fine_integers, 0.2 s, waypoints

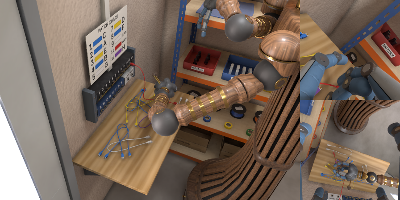R 356 -166 592, -19 15 -97, 43 90 5, 195, tips 0 -110 179, 109 0 179, 0 109 179, -109 0 179. L 575 -124 175, 15 -90 -41, 2 -42 91, 0, tips 0 -20 149, 20 0 179, 0 24 109, -20 0 179. Base. Camera 266 1226 1254, 22 -72 -66, -94 -34 5
35552,-16551,59225,-6408,-28417,-1510,19540,0,-10965,17890,10941,2,17898,1,10946,17896,-10944,2,17897,57546,-12355,17538,19963,1153,1437,0,0,-1974,14859,2028,28,17919,0,2362,10944,-1959,-33,17903,0,0,0

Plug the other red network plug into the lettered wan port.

35541,-16553,59216,-6407,-28415,-1507,19540,0,-10955,17894,10935,2,17900,1,10935,17900,-10935,2,17900,57287,-12584,16700,20479,-592,1052,0,0,-2625,14105,2001,22,17905,0,2588,11347,-2039,25,17820,-1,3,5
